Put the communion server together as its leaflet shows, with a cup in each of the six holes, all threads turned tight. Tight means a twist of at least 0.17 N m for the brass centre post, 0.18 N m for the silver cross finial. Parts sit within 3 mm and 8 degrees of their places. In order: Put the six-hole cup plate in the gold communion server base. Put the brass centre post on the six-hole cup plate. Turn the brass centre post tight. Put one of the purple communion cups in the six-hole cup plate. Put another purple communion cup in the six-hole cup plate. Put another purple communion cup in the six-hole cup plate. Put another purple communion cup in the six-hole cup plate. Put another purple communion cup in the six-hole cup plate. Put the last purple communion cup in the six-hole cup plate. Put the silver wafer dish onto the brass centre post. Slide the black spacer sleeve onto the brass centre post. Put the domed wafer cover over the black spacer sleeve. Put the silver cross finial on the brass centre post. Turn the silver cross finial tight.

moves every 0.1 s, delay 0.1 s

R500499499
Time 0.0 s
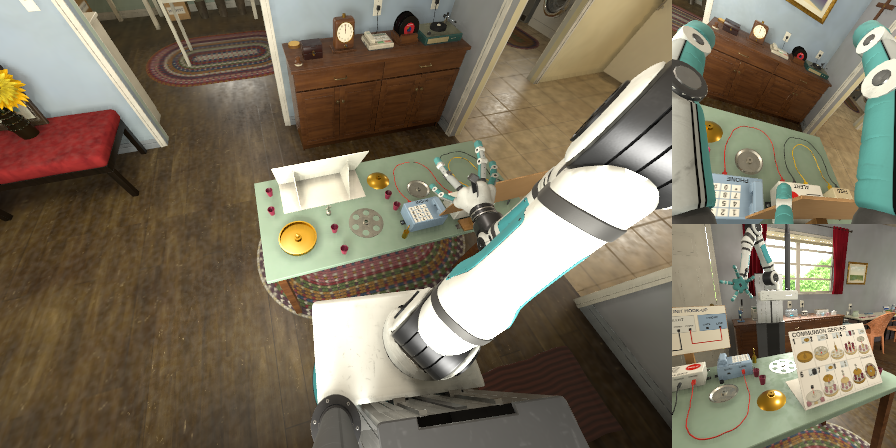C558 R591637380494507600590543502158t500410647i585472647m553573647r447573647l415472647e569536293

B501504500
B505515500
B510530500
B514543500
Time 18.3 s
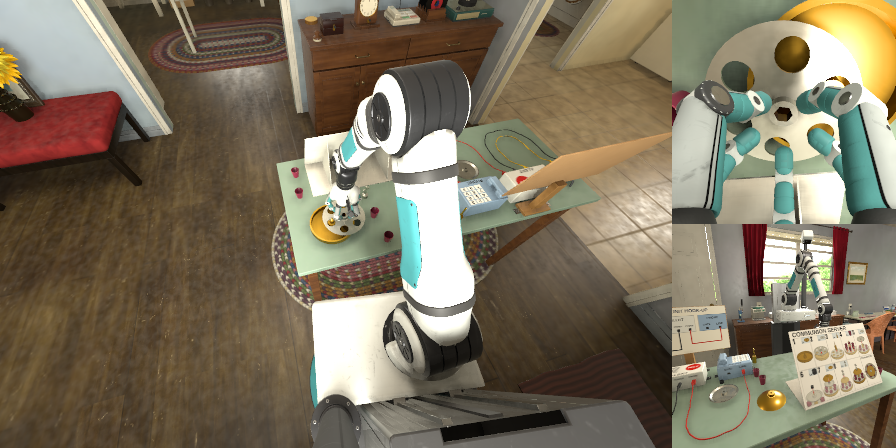C558 R506694382500600499429500570046t500469647i529491646m518525646r482525646l471490646e525550323

R501514499t500505500i495502500m497496500r503496500l505502500
R501508499t500509500i492503500m495493500r505493500l508503500
R501504499t500511500i490503500m494491500r506491500l510503500
Rt500503499i496501499m498497499r502497499l504501499
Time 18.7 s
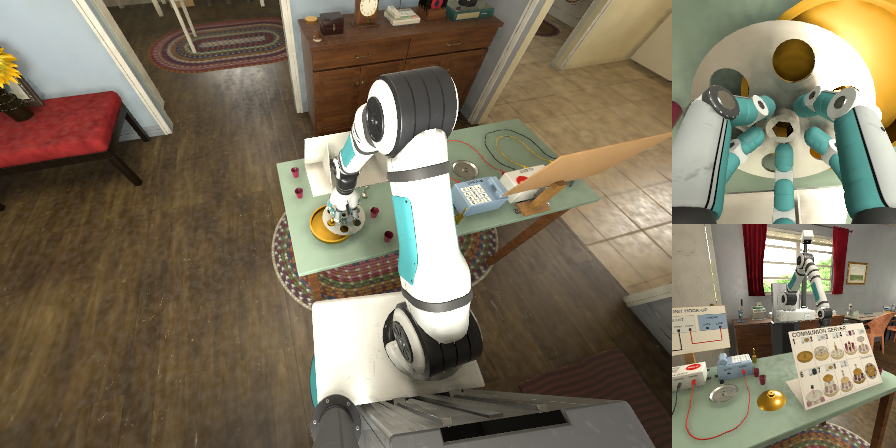C558 R506698382499600499429500570031t500477647i523493647m514520647r486520647l477493647e524553326

Rt500509496i487504494m492490494r508489494l513504494
Rt500515491i478507486m487482487r513482487l522507486
Rt500519488i473508482m485478483r516478483l526508482
Rt500518489m486479484r515480484l525508483
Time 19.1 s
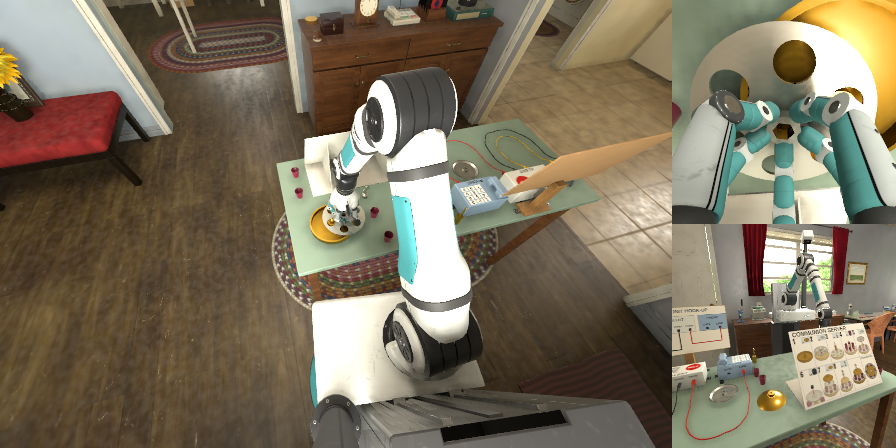C558 R506699382500600499429500570024t500480645i520494645m511517645r488516645l481494645e524553326

R501498499t500511494i482505490m491486491r510487491l516505491
R501494500
R501490501m492486491r509487491
R502485501
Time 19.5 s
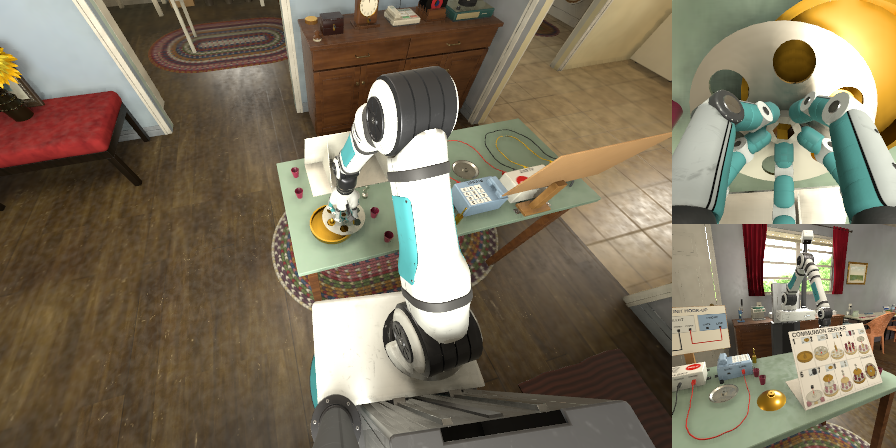C558 R506697382499600499429500570024t500480645i520494645m512517645r488516645l481494645e524552325

R502482500
R502481500t500514492i479507487m490484489r511485489l519506488
R498484498t500516491i476507485m489482487r513483487l521507486
R488490492500497500500t500518490i474508483m487480485r514481485l524507484
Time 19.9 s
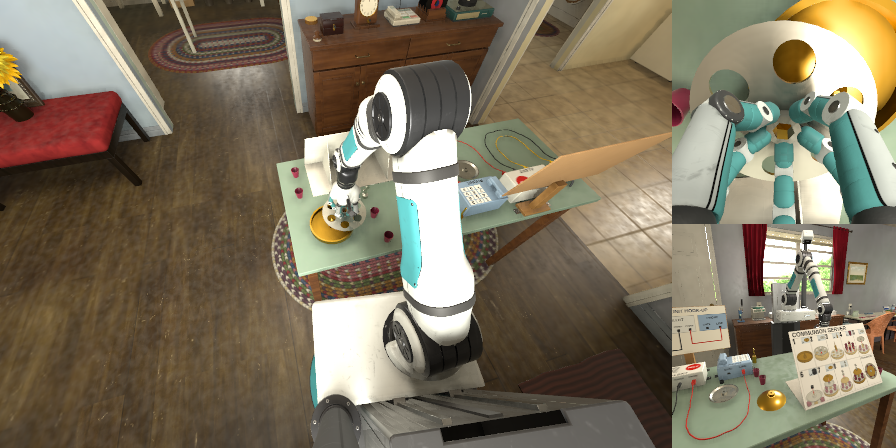C558 R506690383499600499429500570024t500480645i520494645m512516645r489516645l482494645e525548321

R478496486500495500500
R474500484500494500500
R477501486500495500500
R487500492500497500500
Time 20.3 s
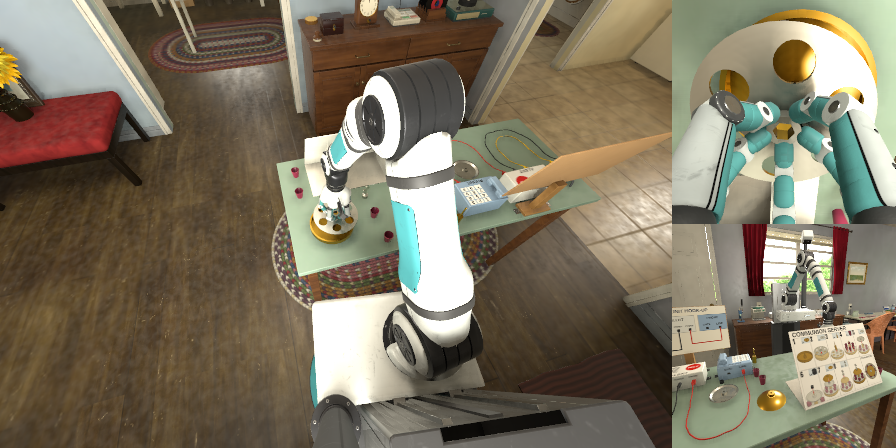C558 R496690377500600499424500565023t500480645i520494645m511516645r489516644l482494645e521547318

R496499497
hold
Ri474508482m488479485
R501501499
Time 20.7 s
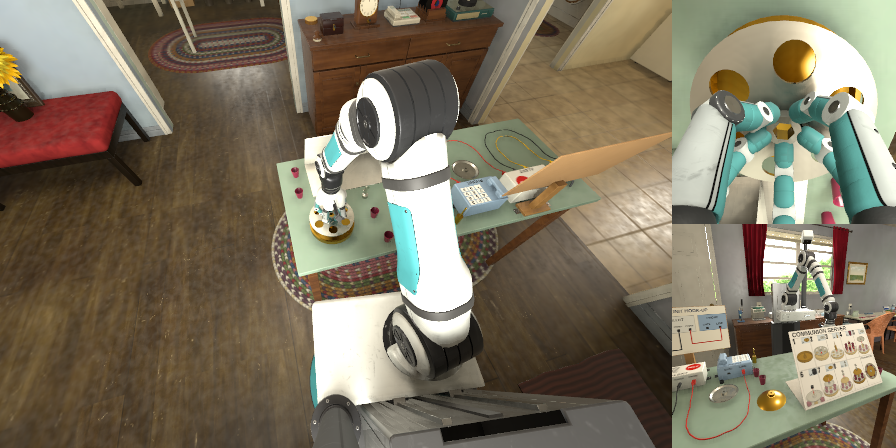C558 R495690376500600499423500564023t500480645i520494645m511516645r489516644l482494645e520547318

R501509500499500500500
R501515500498500500500
R502514500
R501508500
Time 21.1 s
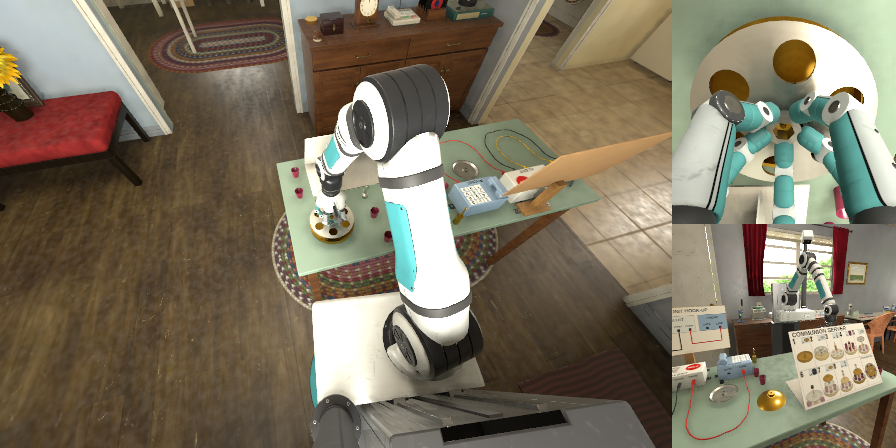C558 R495695376500600497423502564023t500480645i520494645m512516645r489516644l482494645e519551321

R501504499
R501503499
R501502499
hold
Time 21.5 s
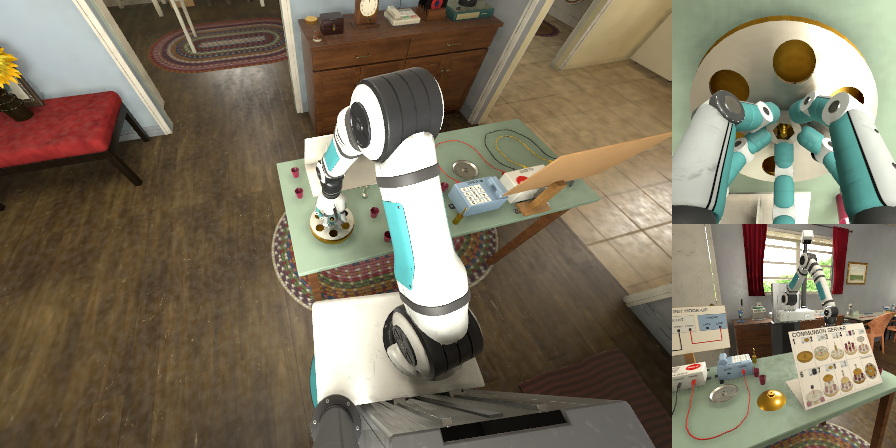C558 R495697377500600498423502564023t500480645i520494645m512516645r489516644l482494645e518552323

hold
Rm489479485l523506485
R501501499
R501504499t500513493i479507488m492484490r511485490l518505490
R501503499t500505498i493502497m497494497r504495497l506502497
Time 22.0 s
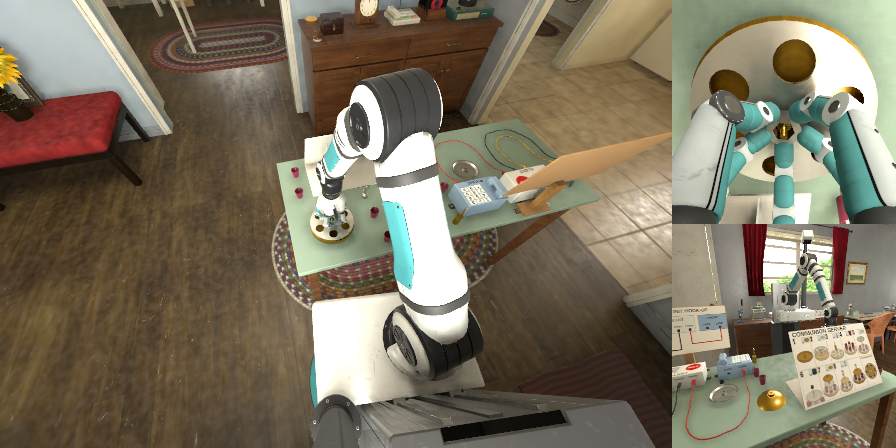C558 R495698376500600497423502564023t500480645i520494645m512516644r489516644l482494645e518552323

Rt500499500i501500500m500501500r500501500l499500500
R501499499
Rr499500500
Rt500500499i500500499m500500499r500500499l500500499
Rt500497500i502499500m502502500r498502500l498499500
Ri503499500l497499500
Rt500497500i503499500m502502500r498502500l497499500
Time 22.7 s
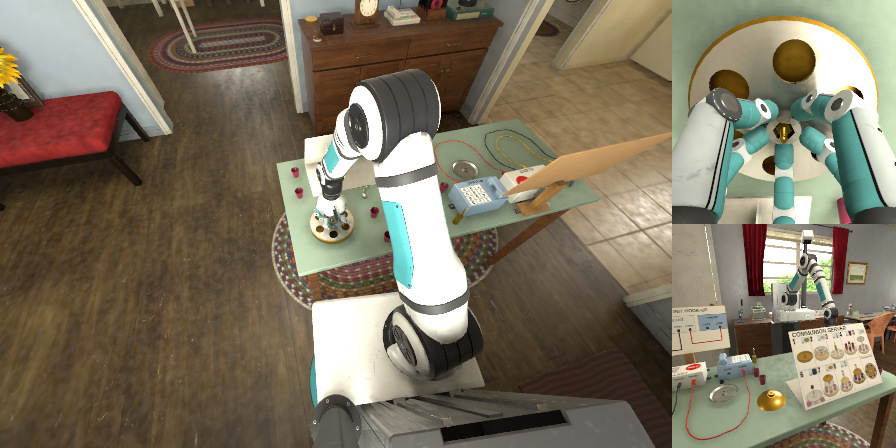C558 R495699376500600498423502564030t500477645i523493646m513519645r487518645l479493645e518553323

Ri501499500m501500500r499501500
Rm500499500l499500500
Rt500499501i501500501m500501501r499501501l498499501
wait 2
R501500500t500499500i501500500
R501498500r500501501
R501486499
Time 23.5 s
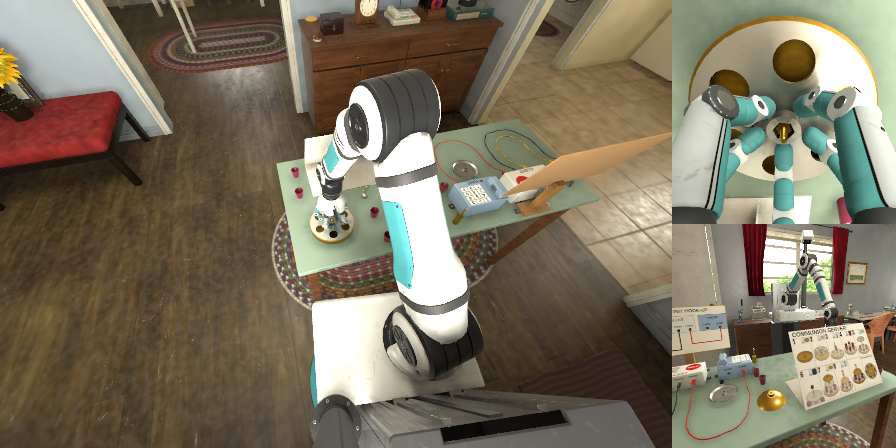C558 R495699377500600498423502564034t500474646i525492646m514521646r485520645l476492646e518553324

R503472499501499501500m501501500r499501500
R513464501506495502500t500499500r499501500l499500500
R523464502511492504500
R530465503514490504500m501501501r499501501l498500501
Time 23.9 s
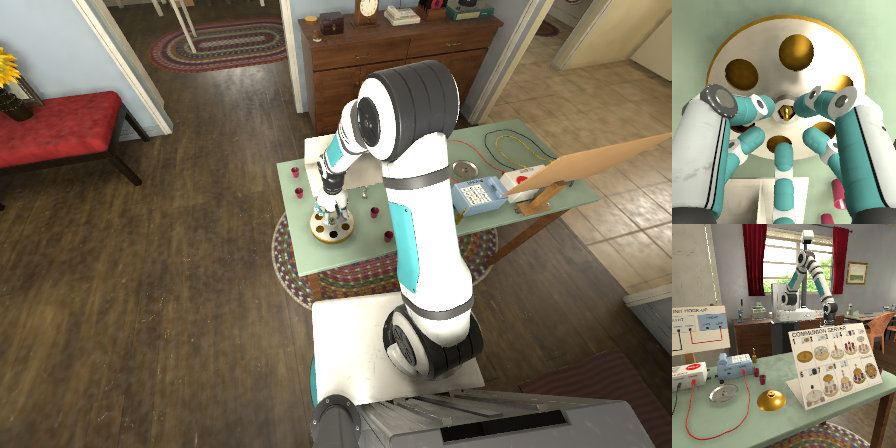C558 R498687377498600503420496560037t500473646i526492646m515521646r484521646l475492646e524543313

R533467504515490502500i501499501m501501501
R537469504515491500500
R541472504516491499500i501500500r500501500
R546476503515492497500
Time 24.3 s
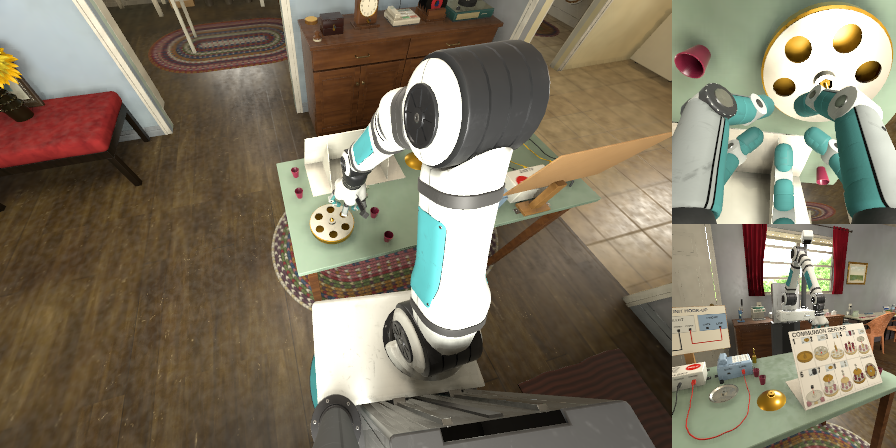C558 R512673380493597525413482546039t500473646i527491647m516522647r484522647l473492647e534534299

R549480503514493495500
R551484503512493493500
R552488503510494492500
R553491503508495491500
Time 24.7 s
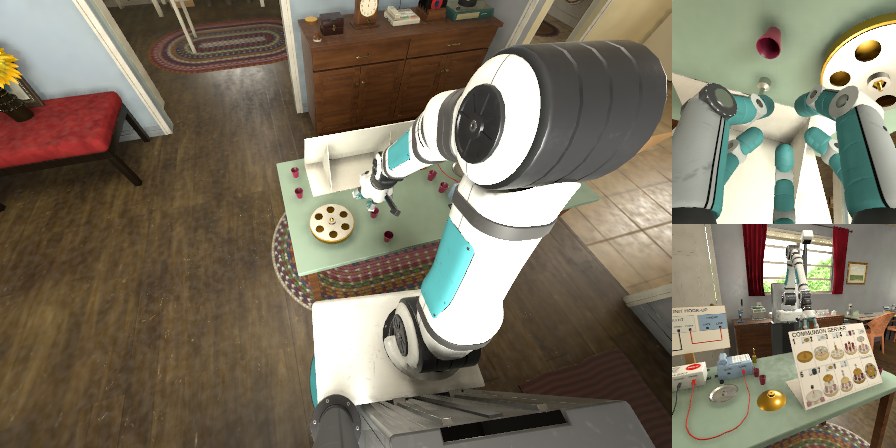C558 R533665382496590543407481532039t500473646i527492646m516522647r484523647l473492647e540530290

R553492503506495490500
R554494503502494489500
R555495503500494489500
R556496503497495490500
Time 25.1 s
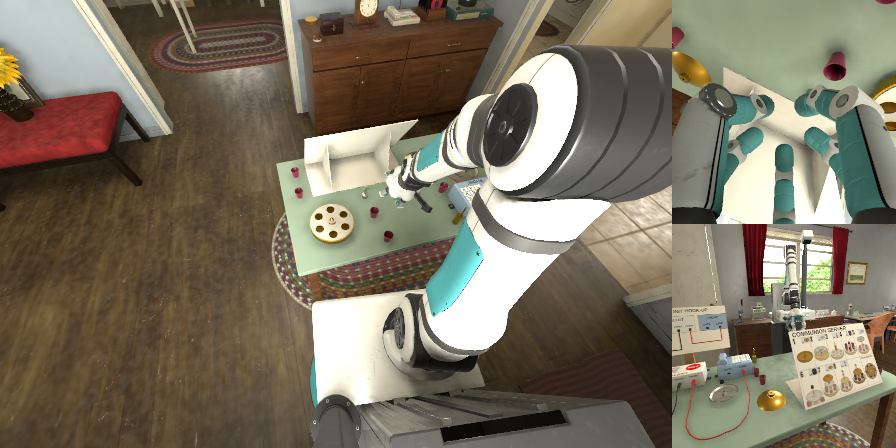C558 R555662384505587549403493522039t500473646i527492646m516522647r484523647l473492647e545530288

R556498503494495491500
R556500502491494492500
R555501502489493493500
R554504501487493495500
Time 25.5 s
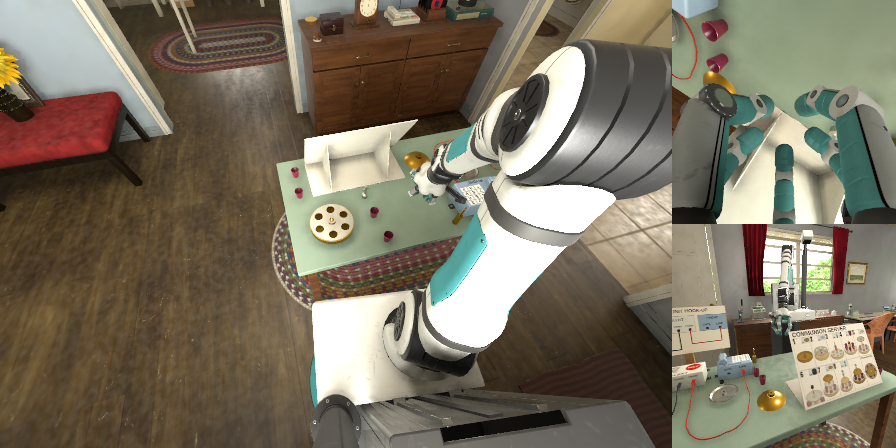C558 R578662385511591541401506513039t500473646i527492646m516522647r484523647l473492647e550532293

R553507501485492497500
R550511499484491500500
R546516498484491502500
R541521496485491503500
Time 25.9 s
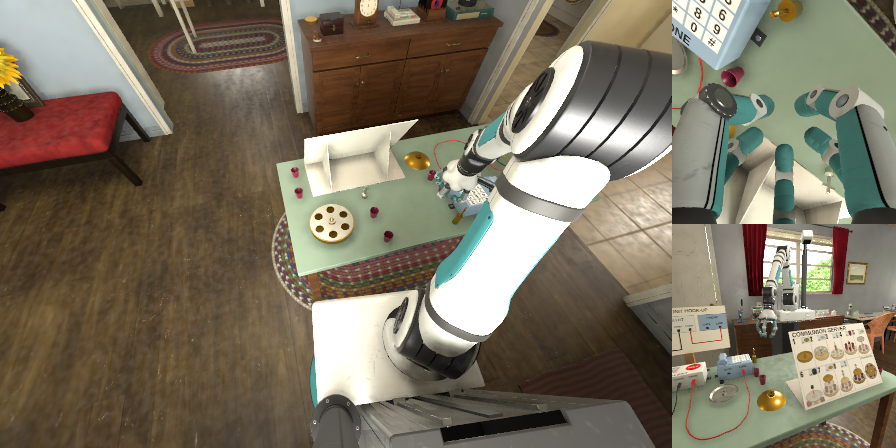C558 R600666385509597522400510498039t500473646i527492646m516522647r484523647l473492647e561538304

R537523495486491504500
R530524495488491504500
R522523496490493504500
R511514497495496502500
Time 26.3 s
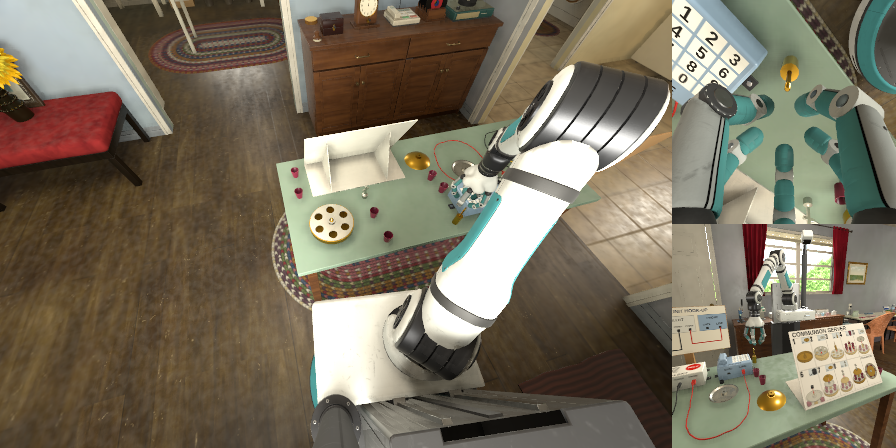C558 R614676383501600503401501483039t500473646i527492646m516522647r484523647l473492647e572549315

R504504499
R499499499500500500500
hold
hold
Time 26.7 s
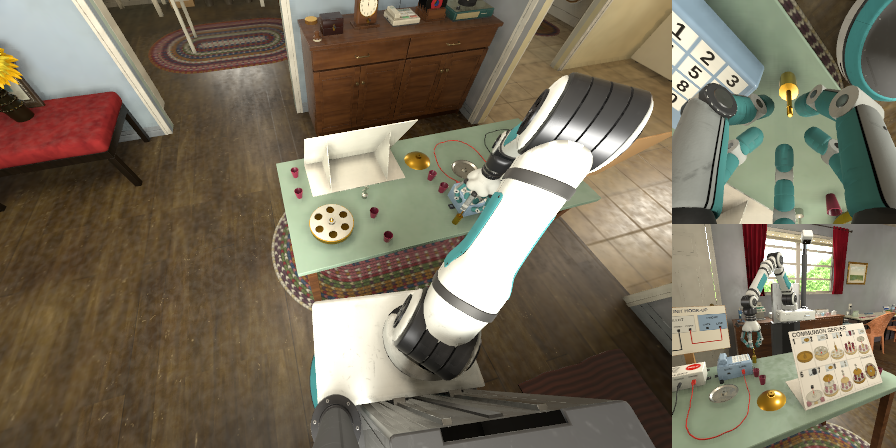C558 R616679382499600500402499481039t500473646i527492646m516522647r484523647l473492647e574551317

hold
hold
R499498499
R498498499
hold
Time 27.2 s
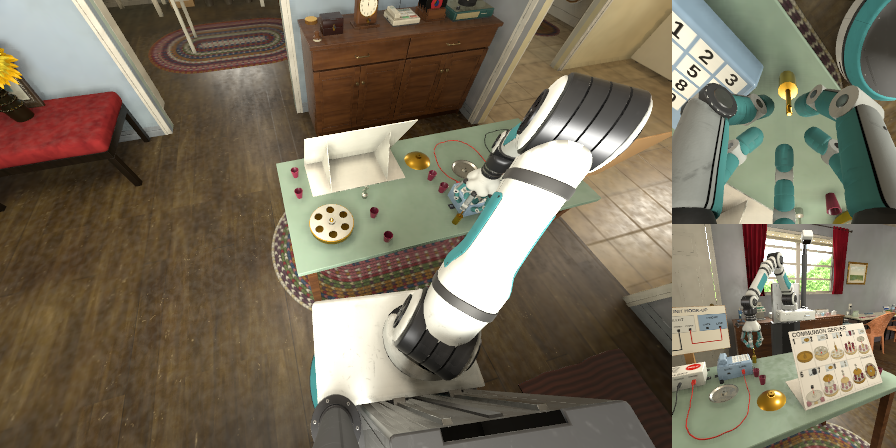C558 R615679382499600500402499481039t500473646i527492646m516522647r484523647l473492647e573550316

hold
hold
R501501497r500499500
R501504495
R501513495
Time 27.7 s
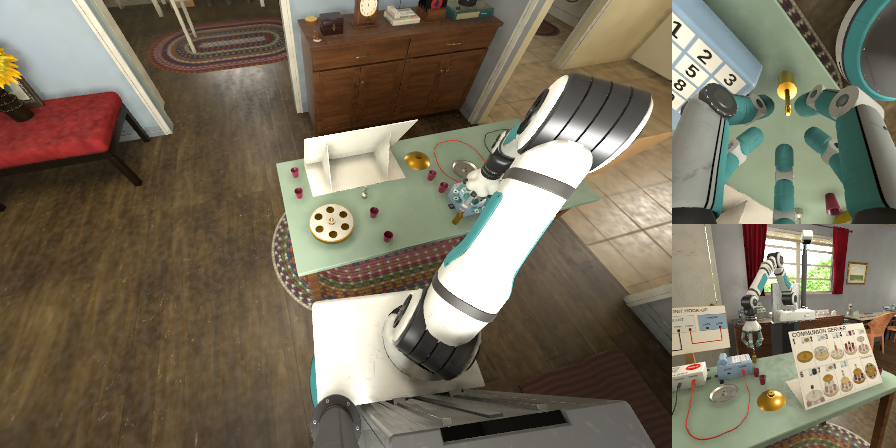C558 R616679381499600500402499481039t500473646i527492646m516522647r484522647l473492647e574551316

R501521496
R501526498
R500528499
R499529499
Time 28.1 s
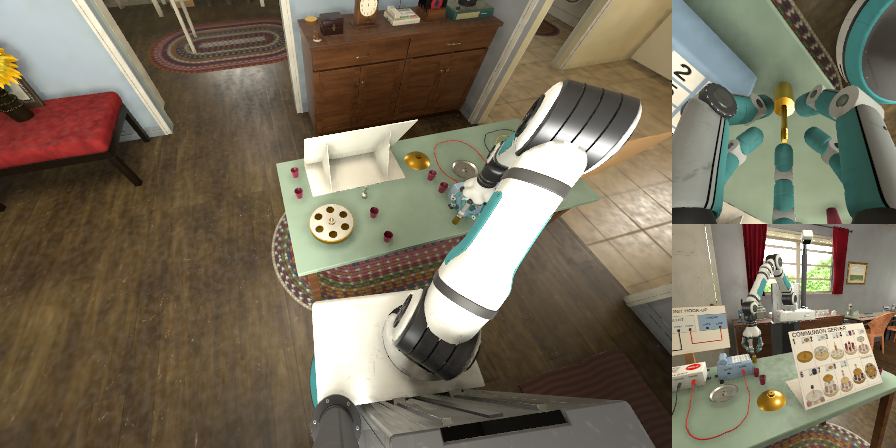C558 R616690381499600500402499481039t500473646i527492646m516522647r484522647l473492647e577556320

R499527499i499500500m499498500r501499500l502500500
R499520499t500504500i495501500m497496500r503496500l505501500
R500511499t500508500i492502500m495493500r505493500l509503500
R500504499t500510501i490503500m497496500
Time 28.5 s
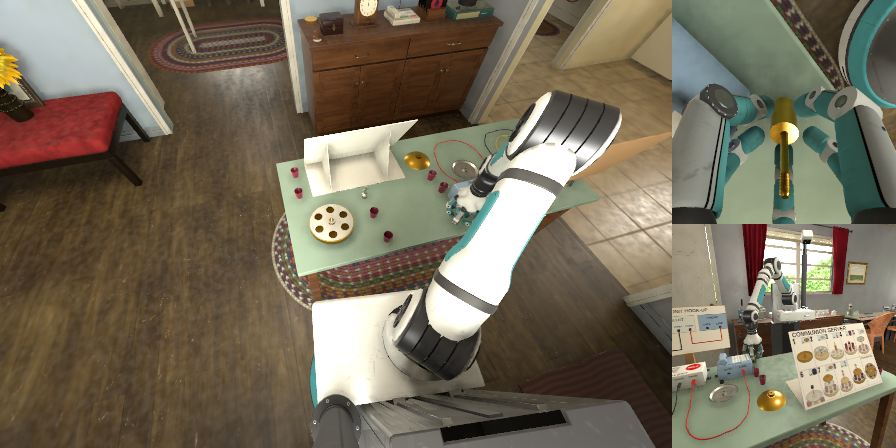C558 R616700381499600500402499481032t500476646i523492647m514519647r486519647l477492647e579561324

Rt500504501i495502500m497495500
Rt500504500i495502500m497496500r503496500l505501500
Rt500504498i494502497m496494497r505494497l507502497
Rt500512493i483505490m490486490r511485490l517505490
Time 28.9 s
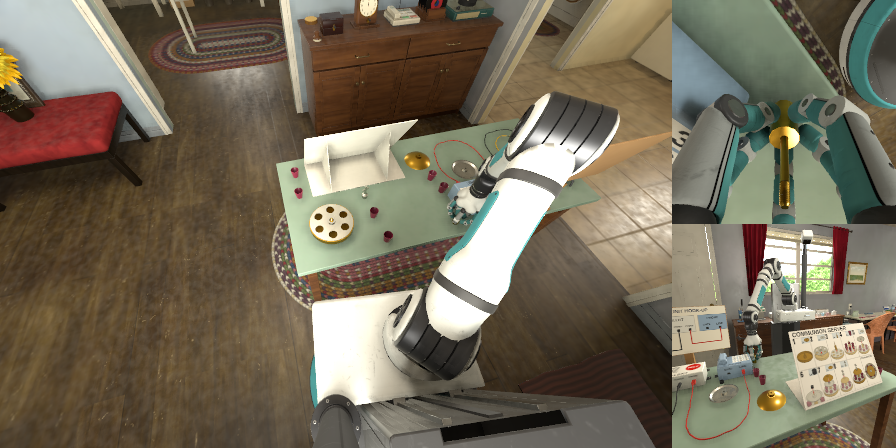C558 R616700381499600500402499481021t500482647i518494647m511515647r489515647l483494647e579561324

Rt500518488i475508482m485479482r516478481l526508481
R499497499t500516490i478508484m487482485r515480484l523507484
R498485499t500517489i476509483m485480483r516479482l525507482
R494473499500499500500t500517489i476510482m485479483r517479482l526507482
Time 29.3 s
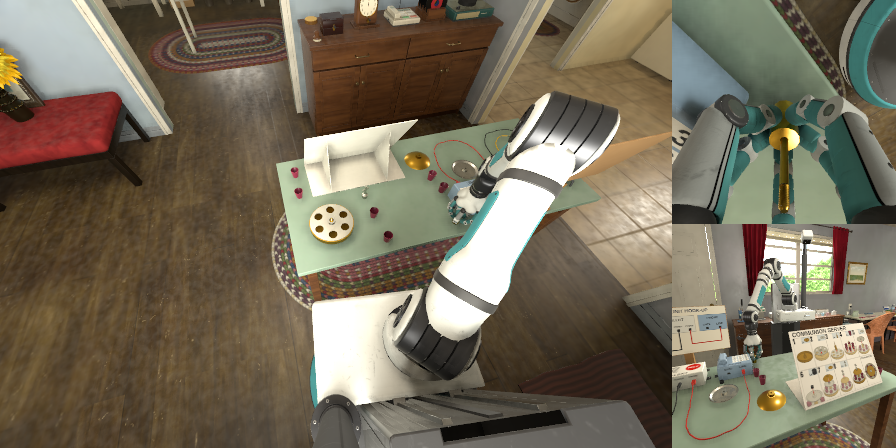C558 R616698380499600500402499481018t500484645i516494645m510513645r489513646l484495646e578559323

R478470497500496500500t500518489i475510482
R461474495500493500500m484479482r517478481
R451481496500491500500
R447488497500490500500
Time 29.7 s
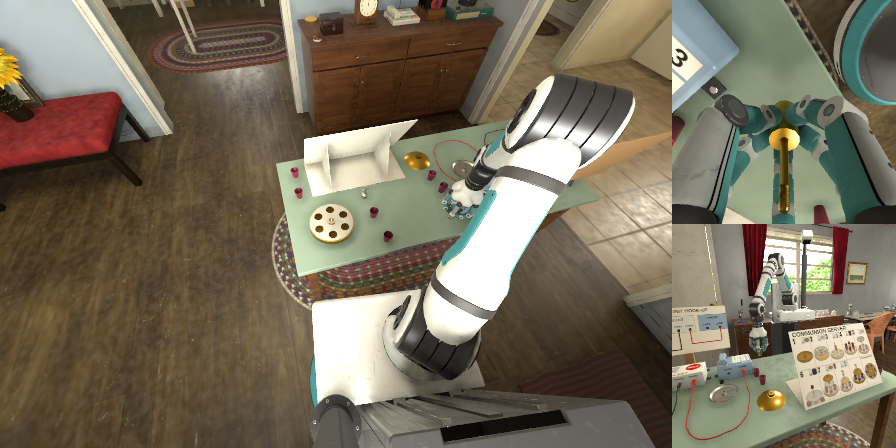C558 R602687380500600500404500473017t500484645i516494645m510514645r489513646l484495646e569550318

R446493497500489500500
R447495497500489500500
R447496498500488501500
R447496498500488501500
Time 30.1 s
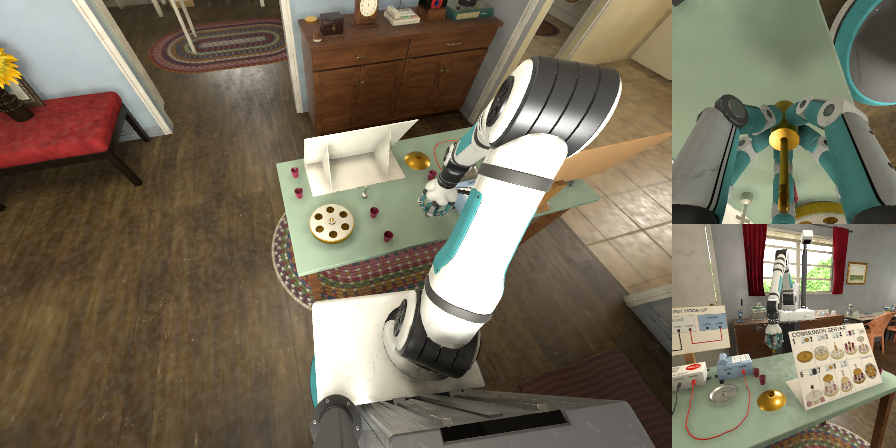C558 R579685379500600500410500457017t500484645i516494645m510514645r489513646l484495646e558545316

R447497499500487501500
R446498498500487501500
R446498498500487501500
R447497498500487500500i476511482r518479481l526506481
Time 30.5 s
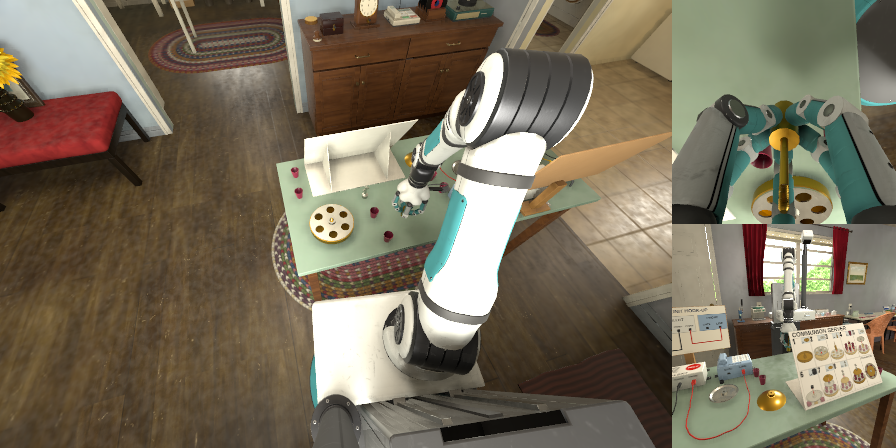C558 R556684378500600500420500440017t500484645i516494645m510514645r489513646l484495646e548542315

R447498498500486500500
R447498499500486501500
R447498499500486501500
R448498498500487501500
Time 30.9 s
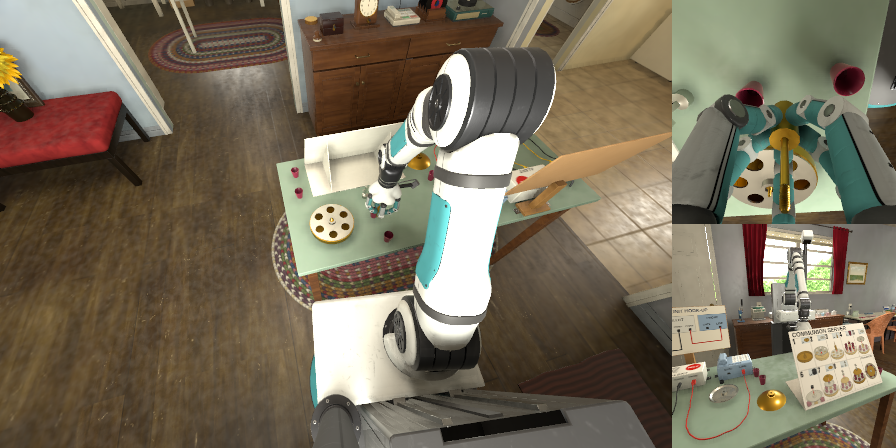C558 R533684378501600500434500425017t500484645i516494645m510514645r489513646l485495645e538542314

R448498498500487501500
R447498498500487501500
R447498497500487501500
R450499496500487501500
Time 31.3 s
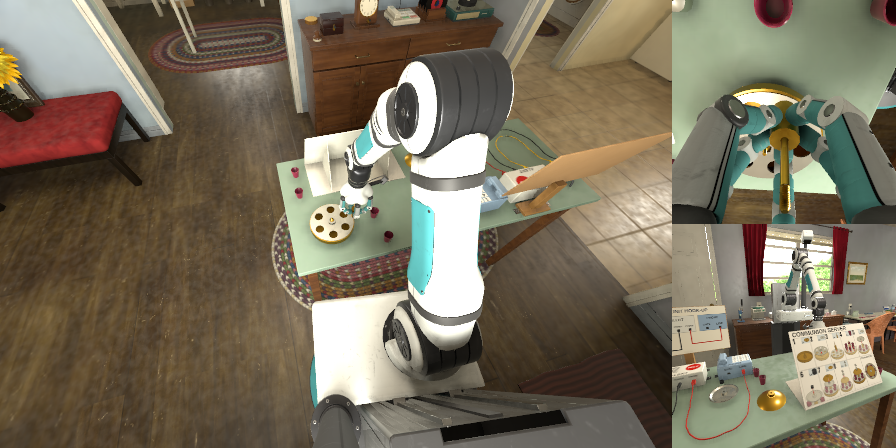C558 R510683377501600500450500414017t500484645i516494645m510514645r489513646l485495645e528543314

R457500497500489501500
R466502497500492501500
R481501498500496501500
hold
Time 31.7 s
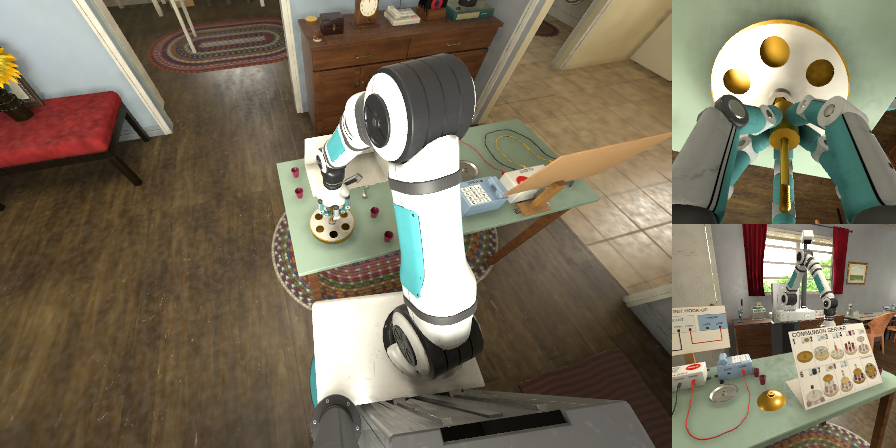C558 R495684376501600500461500408017t500484645i516494645m510514645r489513646l485495645e521545314

hold
hold
Rt500517489i476512482
hold
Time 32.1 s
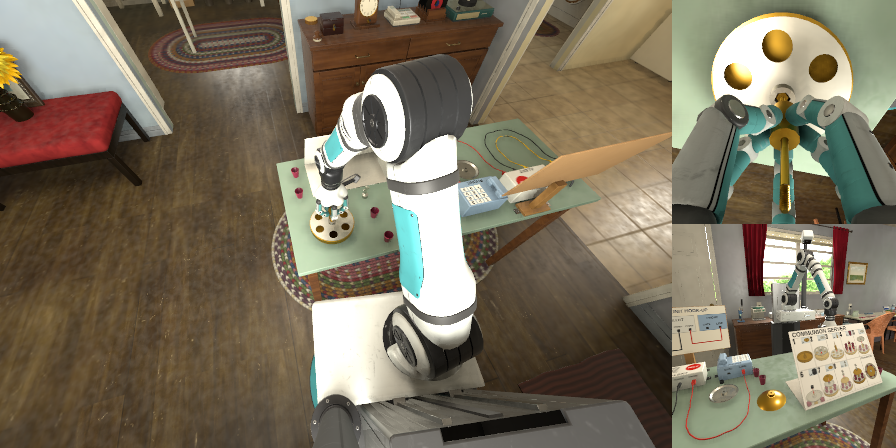C558 R495684376500600500461500408017t500484645i516494645m510514645r489513646l485495645e521544314

hold
R502499500
hold
Rt500517490r519479480l526505482
hold
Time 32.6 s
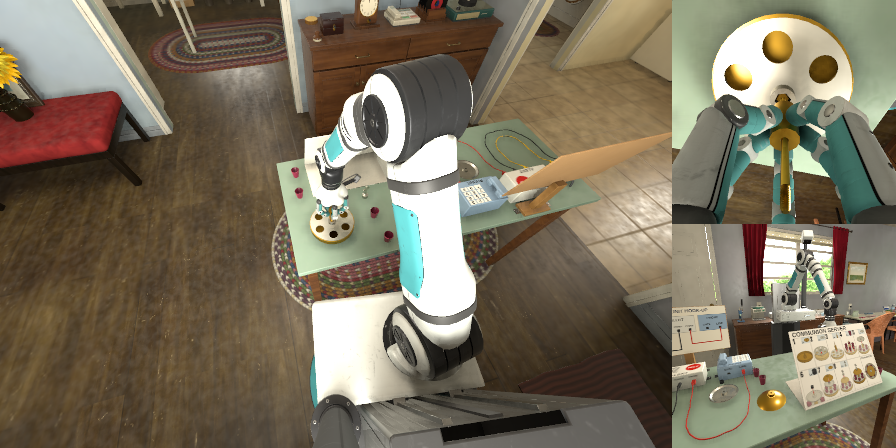C558 R495684376500600500461500408017t500484645i516495645m510514645r489513646l485495645e521545315

hold
R501502499
R501505500
R501505500
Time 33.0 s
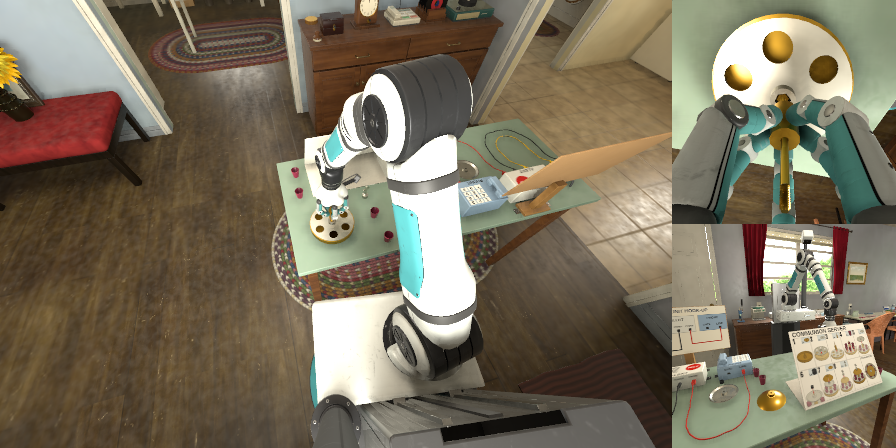C558 R495685376500600500461500408017t500484645i516494645m510514645r490513646l485495645e521545316

R501503500501499500500
R501503499
R501503499
hold
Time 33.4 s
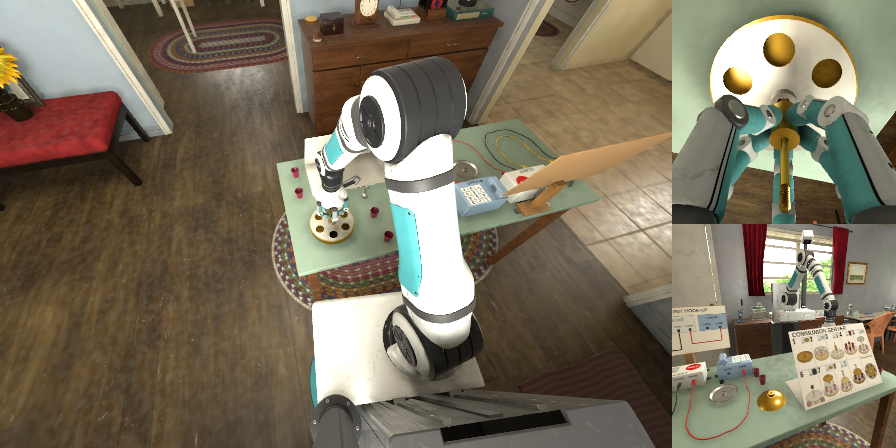C558 R495687376500600500461500408017t500484645i516494645m510514645r490513646l485495645e520546316

hold
hold
R501501499
R501503499
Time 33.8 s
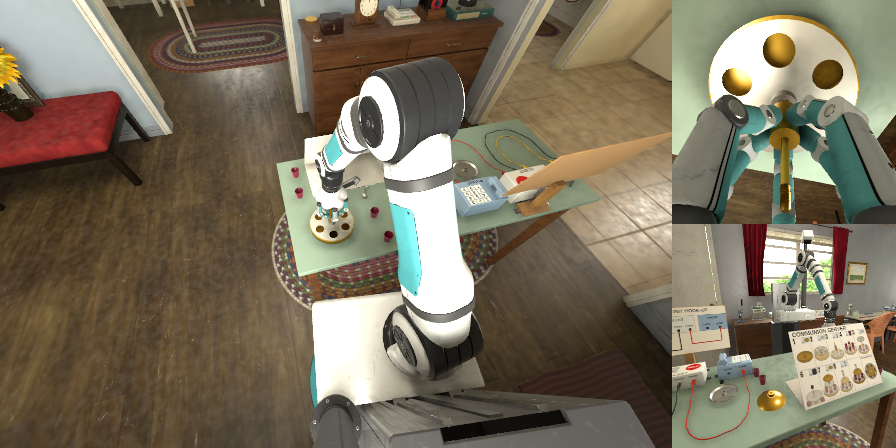C558 R495688377500600500461500408017t500484645i516494645m510514645r490513646l485495645e520546317

R501503499
R501501499500504500500
R501499499500522500500
R501499499500541500500
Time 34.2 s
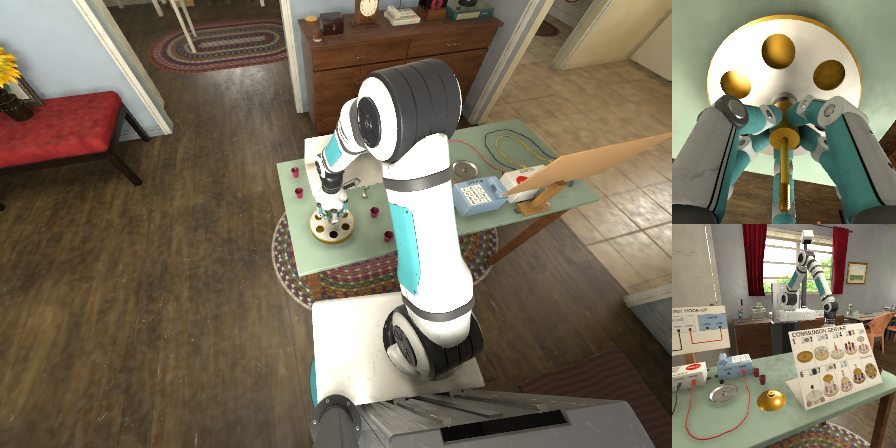C558 R495689376500600500449500414017t500484645i516494645m510514645r490513646l485495645e520547317

R501499499500550500500
R501499499500552501500
R501499498500552501500
R501499499500552500500i476513482r520480481
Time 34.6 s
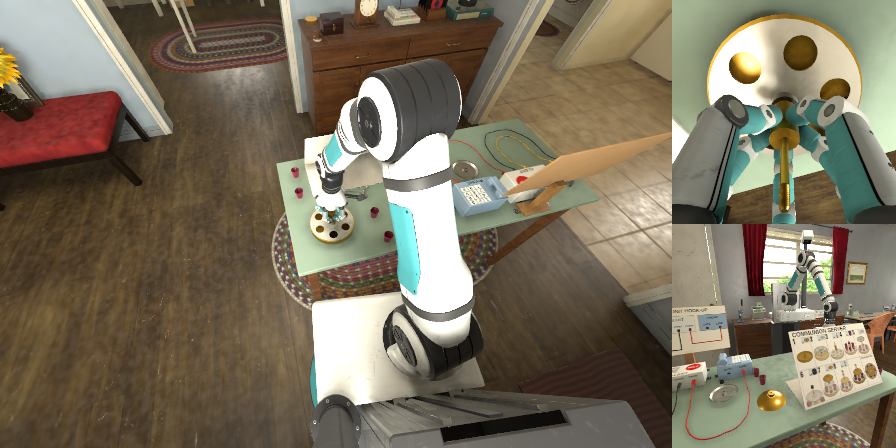C558 R495689376500600500404500472017t500484645i516494645m510513645r490513646l485495645e520547317

R501499499500552500500
R501499499500552500500
R501499499500552500500
R501499499500552500500
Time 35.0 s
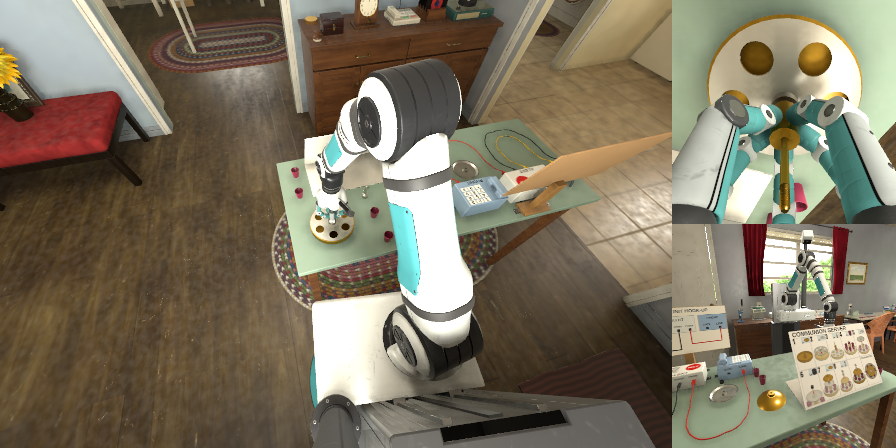C558 R495689376500600500412500547017t500484645i516494645m510514645r490514646l485495645e520547317

R501499499500552501500
R501499499500552501500
R500499499500552500500
R500499499500552500500
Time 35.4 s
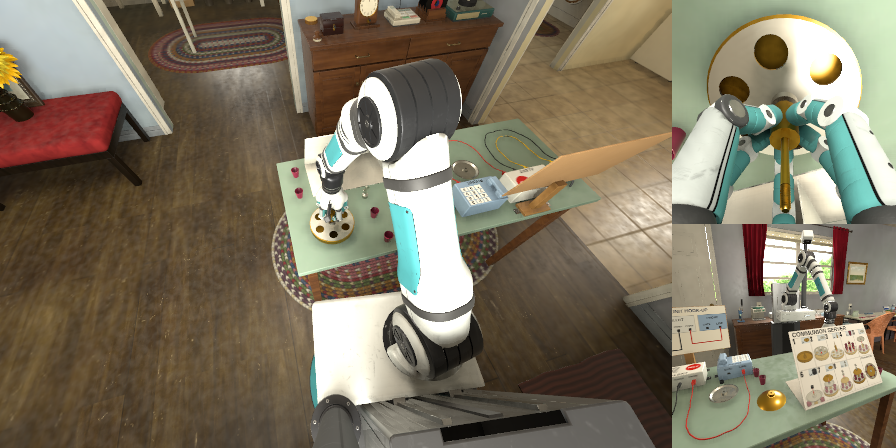C558 R495689376500600500469500595017t500484645i516494645m510514645r490514646l485495645e520547317

R501499499500552501500
R501499499500552501500
R501499499500552500500
R501499499500552500500
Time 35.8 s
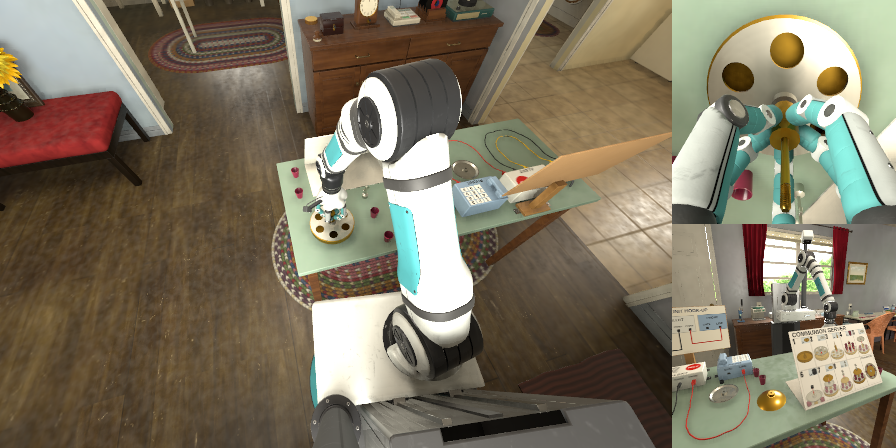C558 R495689376500600500544500590017t500484645i516494645m510514645r490514646l485495645e520547317

R501499499500552500500
R501499499500552500500i476514481r520479480l526504482
R501499499500552500500
R501499499500552501500
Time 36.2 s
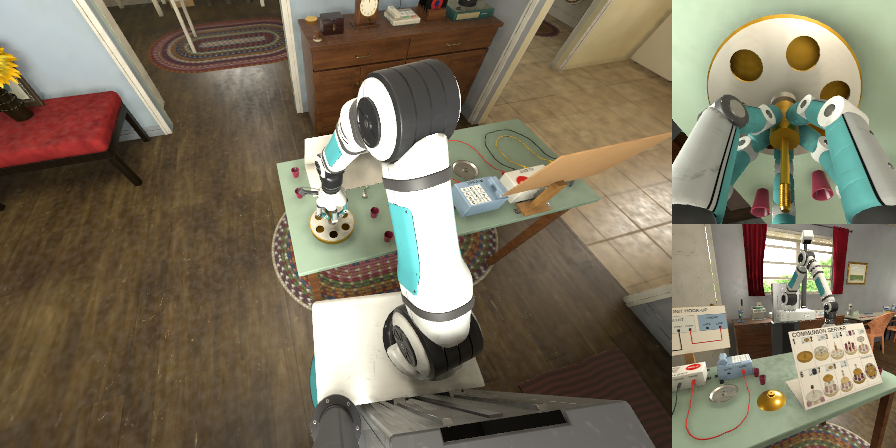C558 R495689376500600500594500533017t500484645i516494645m510514645r490514646l485495645e520547317

R501499499500552501500
R501499499500552500500
R501500499500552500500t500515492i479512485m486482486r517482484l522504486
R501499499500552500500t500506497i491506495m494492495r508492494l510502495
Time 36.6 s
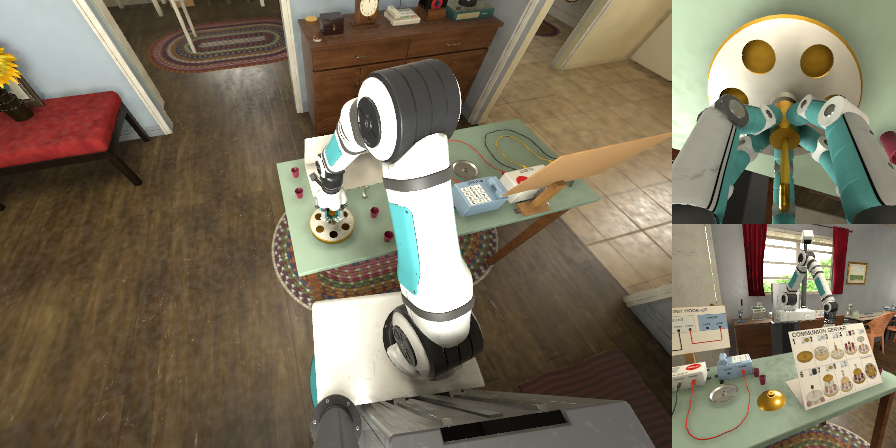C558 R495689376500600500591500458017t500484645i516494645m510514645r490514646l485495645e520547318

R501499499500552500500t500499500i500500501m500500501r500500501l500500501
R501500499500537500500i501500500m500501500r500501500l499500500
R501500499500516500500
Rt500500499i500501499m500501499r500500499l500499499
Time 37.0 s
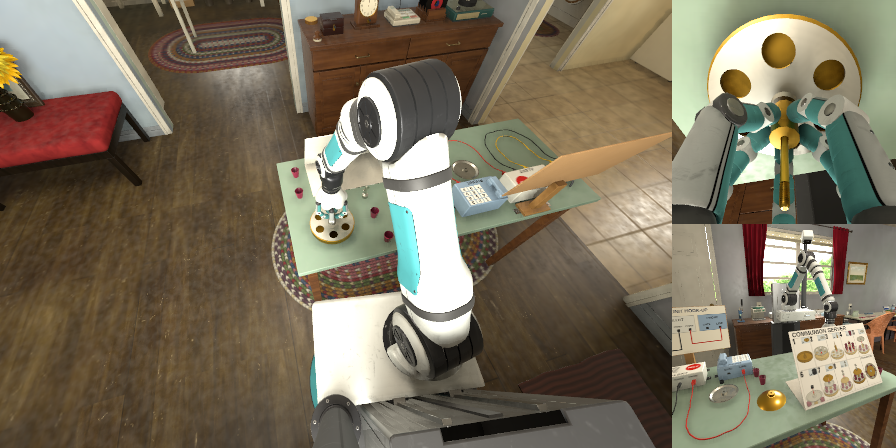C558 R495689376500600500558500418021t500481646i518493647m512515646r489515647l483495647e520547318

Rt500498499i501500499m501502499r499501499l499499499
Rt500494500i505499500m503505500r496505500l494497500
Rt500493501i506499500m503505500r495506500l493497500
Rt500495501m502504501r497504501
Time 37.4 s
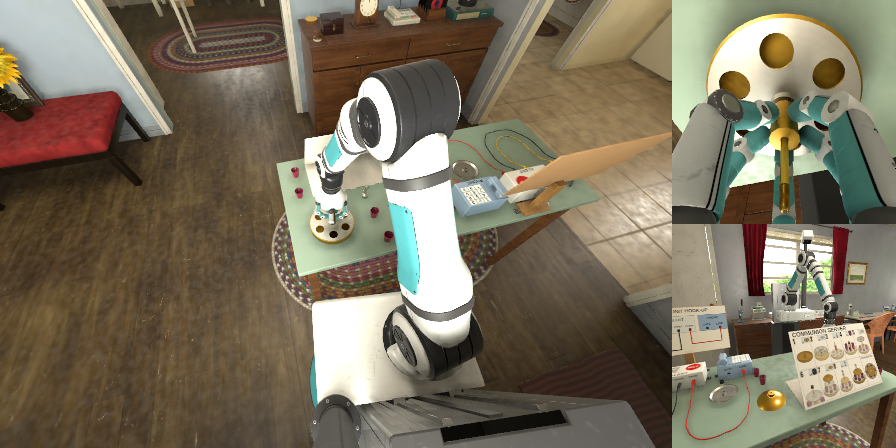C558 R495690376500600500557500418030t500477646i522492646m514518646r486519646l479493646e520547318

R501499499500485500500l497499501
R501499499500463500500
R501499500501451500500
R501498500501448500500
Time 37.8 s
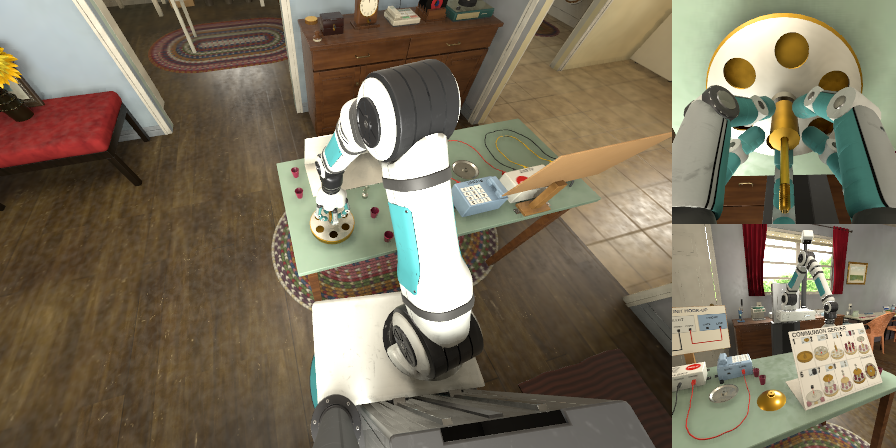C558 R495690376500600500587500451035t500474646i525492646m515520646r485520647l475492647e520547318

R501498499500447500500
R501499499500447500500
R501499500500448500500
R501499499500448500500
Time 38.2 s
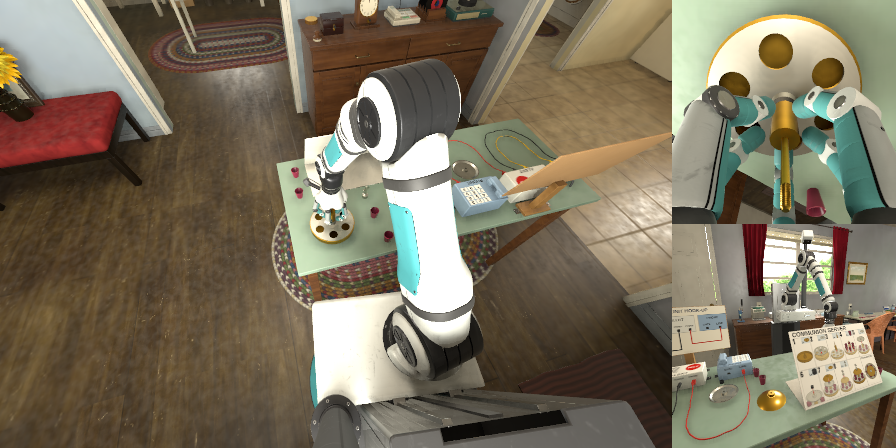C558 R495689376500600500597500526035t500474646i525492646m515520646r485520647l475492647e520547317

R501499499500447500500
R501499499500447500500
R501499500500448500500
R501499500500448500500
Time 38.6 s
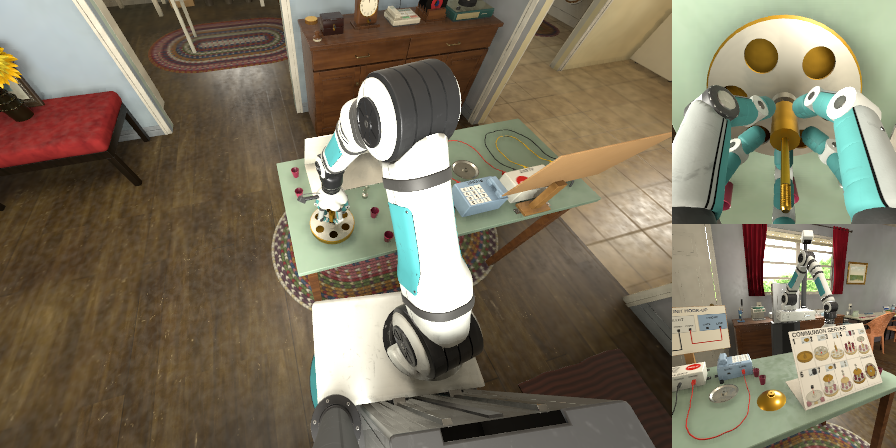C558 R495689376500600500558500581035t500474646i525492646m515520646r485520647l475492647e520547317

R501499499500447500500
R501499499500447500500
R501499499500448500500
R501499499500448500500
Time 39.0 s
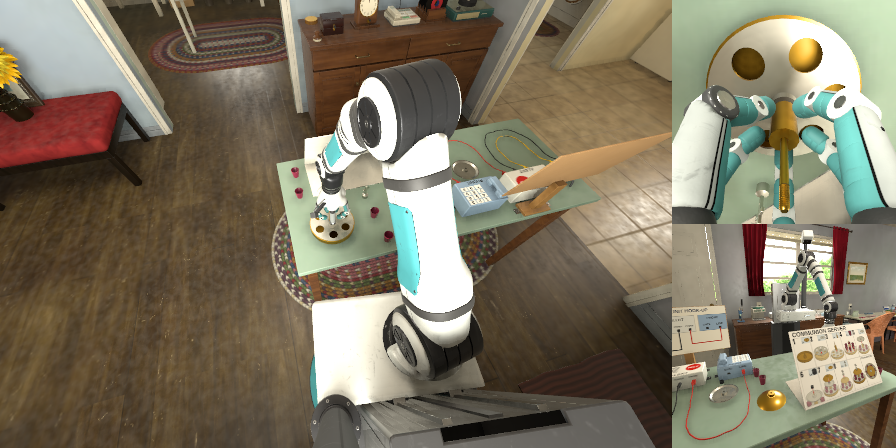C558 R495689376500600500475500597035t500474646i525492646m515520646r485520647l475492647e520547317

R501499499500447500500
R501498499500447500500
R501498499500448500500
R501499499500448500500
